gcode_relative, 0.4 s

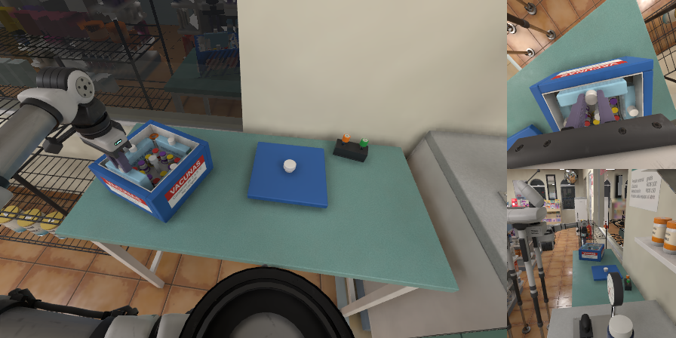R 577 405 159, 0 0 -100, 34 94 0, 21. Base. Head 8 50. Camera 246 11 600, 64 9 -77, 14 -99 0

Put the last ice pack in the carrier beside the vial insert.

G91 G1 X-0.3 Y-0.5 Z-35.4 A0.0 B0.0 C0.0 S8.8
